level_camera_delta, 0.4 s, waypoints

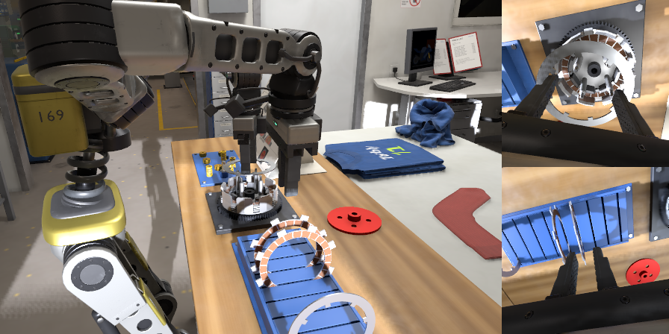R 56 264 579, -2 100 7, -24 -8 97, 22. L -10 339 862, 2 100 -6, 16 6 98, 79. Base. Camera 468, -1 37 93, 100 2 0

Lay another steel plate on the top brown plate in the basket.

R503536492492500498500 L498508512506499502502 B500500500
